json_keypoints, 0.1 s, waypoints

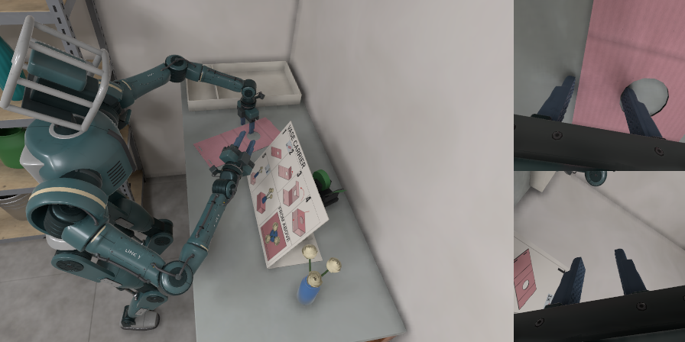R 528 96 241, 41 89 17, -68 18 71, 40. L 563 423 12, 0 0 -100, 46 -89 0, 61. Base. Camera 427 -729 1018, 11 65 -75, 99 -10 6
{"right": {"points": [478.2, -11.0, 220.9, 548.2, 90.9, 220.3, 507.3, 101.7, 262.5]}, "left": {"points": [562.9, 422.9, 132.0, 582.0, 387.3, 12.0, 544.8, 459.1, 12.0]}, "base": [0.0, 0.0, 0.000]}

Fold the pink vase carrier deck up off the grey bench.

{"right": {"points": [478.9, -10.6, 220.4, 548.8, 91.3, 219.7, 508.0, 102.1, 262.0]}, "left": {"points": [562.5, 422.6, 128.0, 577.1, 396.6, 8.0, 549.5, 449.9, 8.1]}, "base": [0.2, 0.1, 0.000]}
